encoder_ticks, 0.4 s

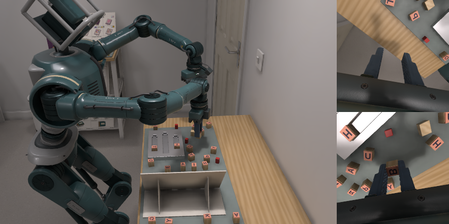R joints 91 17 -98 75 -87 82 -96, 529 -59 77, 1 0 -100, 43 90 0, 21. L joints 114 25 -120 80 -65 76 -17, 535 148 156, 0 0 -100, -89 -46 -1, 36. Torso joints 346. Base. Camera 373 -1108 751, 3 88 -48, 100 -5 -3
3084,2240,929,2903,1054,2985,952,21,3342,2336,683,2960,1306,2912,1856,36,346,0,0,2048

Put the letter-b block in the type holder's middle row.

3120,2379,907,3223,1046,2970,1631,0,3348,2334,677,2959,1313,2911,1854,36,343,0,0,2048
